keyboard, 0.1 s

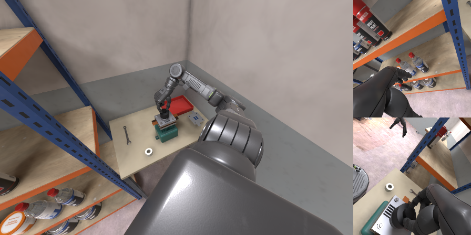R -73 470 493, 1 100 0, -85 0 -53, 11, tips 16 28 124, 16 65 125, 7 44 66, -10 40 58, -21 39 53. L -394 572 -70, 0 100 0, 80 0 -60, 96, tips 15 12 123, 21 -106 124, 4 -106 125, -13 -107 122, -28 -104 102. Base. Head -58 47. Camera 715, 0 74 68, 100 0 0

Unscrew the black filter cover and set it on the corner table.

R> q2
